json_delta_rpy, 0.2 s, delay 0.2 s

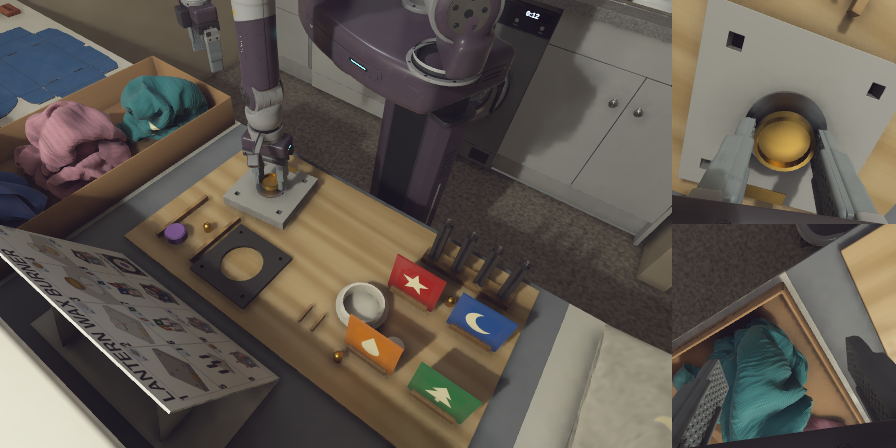R 313 -289 206, 0 0 -100, 0 100 0, 94. L 318 10 60, 0 1 -100, 60 -80 -1, 45. Base. Camera 595 617 720, -39 -50 -78, -83 56 6

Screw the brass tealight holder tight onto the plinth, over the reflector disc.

{"left": {"rotation": {"roll": -0.2, "pitch": 0.2, "yaw": -22.5}, "grip": 0.44}}
